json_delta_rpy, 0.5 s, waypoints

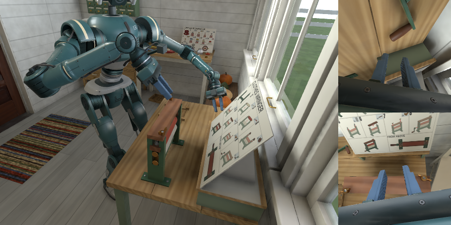R 554 -182 1072, 53 36 -76, 57 -82 0, 32. L 552 297 807, 54 -44 -72, 84 22 50, 26. Base. Camera 936 -658 1360, -53 67 -51, 77 64 4

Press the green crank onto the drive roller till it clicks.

{"left": {"position": {"x": 17.6, "y": 52.6, "z": -29.3}, "rotation": {"roll": -16.2, "pitch": 19.2, "yaw": 26.0}}, "base": {"forward": -0.2, "left": 0.0, "turn_left": 0.0}}
